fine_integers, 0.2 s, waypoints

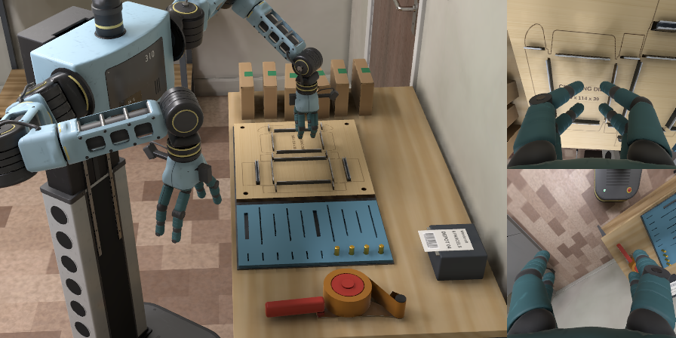R 437 -254 1168, 0 0 -100, 0 100 0, 112, tips 19 -66 131, 19 66 131, -19 66 131, -19 -66 131. L 257 534 867, 0 0 -100, 62 -78 0, 21, tips 19 19 131, 19 -18 131, -19 -19 131, -19 19 131. Base. Camera 1151 -1137 2056, -44 69 -57, 85 53 -2
43741,-25418,116815,1,-31390,9,11170,1858,-6585,13116,1857,6569,13122,-1857,6569,13122,-1857,-6569,13122,25651,53385,86686,-29649,-10304,33,2127,1859,1903,13059,1857,-1844,13059,-1857,-1905,13056,-1857,1900,13059,0,0,0

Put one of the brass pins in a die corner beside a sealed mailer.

43724,-25397,116843,11,-31398,-6,11170,1858,-6583,13117,1857,6567,13123,-1857,6567,13123,-1857,-6567,13123,32847,43529,86694,-29009,-11984,-42,2242,1859,1986,13071,1857,-1877,13049,-1857,-1935,13044,-1857,1918,13054,1,-12,0
